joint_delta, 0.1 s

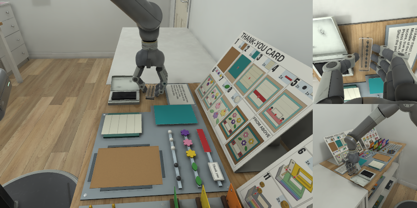R joints -3 39 -5 92 -12 56 12, 665 -10 23, 3 -2 -100, 87 -50 3, 31, tips 0 -28 175, 30 26 178, 0 27 178, -30 27 178. Torso joints 685. Base. Camera 373 -653 436, 37 73 -57, 90 -43 2

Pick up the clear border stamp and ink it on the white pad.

R489472487503495530525485t500521492i500487496m500487496r500487496 B500500500
